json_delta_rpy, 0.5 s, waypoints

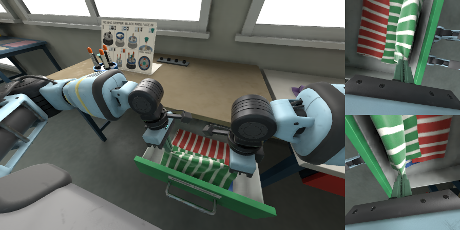R 429 -107 793, -3 -21 -98, 100 -1 -3, 2. L 424 111 792, -3 -26 -97, -100 2 3, 2. Base. Head 20 45. Camera 235 28 1160, 66 24 -71, 34 -94 0

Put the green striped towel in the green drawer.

{"right": {"position": {"x": 40.1, "y": -0.6, "z": -38.4}, "rotation": {"roll": -0.1, "pitch": 3.0, "yaw": -0.8}, "grip": 0.03}, "left": {"position": {"x": 41.2, "y": -0.6, "z": -37.9}, "rotation": {"roll": 0.1, "pitch": 3.1, "yaw": -0.7}, "grip": 0.03}}
